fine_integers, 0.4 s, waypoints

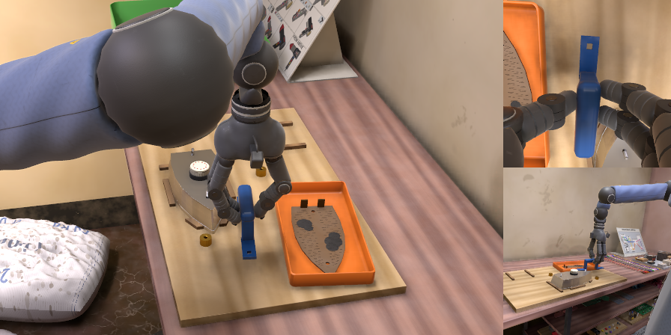R 619 -283 107, 0 1 -100, -95 31 0, 18, tips 0 -20 175, 15 21 177, -15 20 178. Base. Camera 220 -1218 830, 34 78 -53, 93 -38 3
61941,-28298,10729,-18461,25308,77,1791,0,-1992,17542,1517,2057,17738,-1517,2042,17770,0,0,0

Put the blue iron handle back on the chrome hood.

60681,-19062,16246,-19761,24441,77,347,0,786,16184,1517,-184,16857,-1517,-314,16804,1,-5,2
